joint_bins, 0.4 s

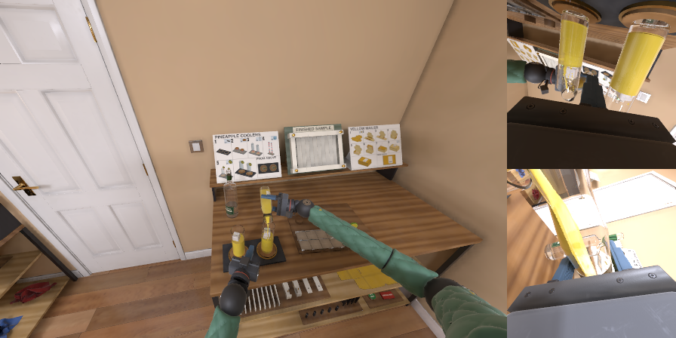R joints 20 48 -33 102 -44 33 6, 772 -220 217, 45 90 0, 2 -1 100, 57. L joints -11 3 -34 119 -13 -27 9, 590 -117 126, 87 -48 -14, 48 88 0, 0. Torso joints 859. Base. Camera 147 -26 802, 84 -19 -51, -22 -97 0

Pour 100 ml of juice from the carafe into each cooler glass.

128 128 128 128 128 128 128 84 128 128 128 128 128 128 128 1 128 128 128 128
